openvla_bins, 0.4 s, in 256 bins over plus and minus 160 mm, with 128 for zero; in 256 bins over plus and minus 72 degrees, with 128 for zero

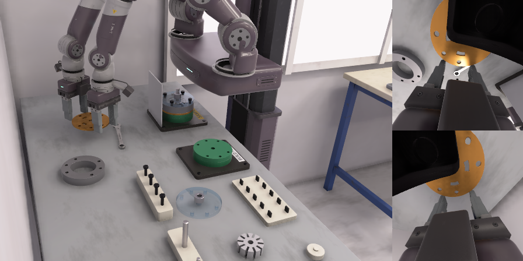R -395 -59 1347, -8 87 49, -54 37 -75, 57. L -285 -18 1287, -4 89 46, 54 -36 76, 57. Base. Camera 1527, 6 -88 -47

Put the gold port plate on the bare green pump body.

148 142 106 129 114 120 152 155 136 118 129 113 120 152 128 128 128
